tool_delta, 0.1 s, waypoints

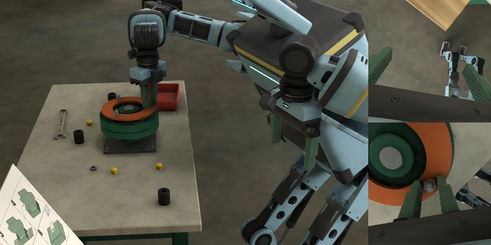R -117 685 1543, 0 100 1, 63 0 78, 25. L 216 567 1021, 0 100 0, -43 0 90, 110. Base. Camera 817, -1 44 90, 100 2 0

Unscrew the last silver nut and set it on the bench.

R499500500500500511500 L500501500500500500500 B500500500
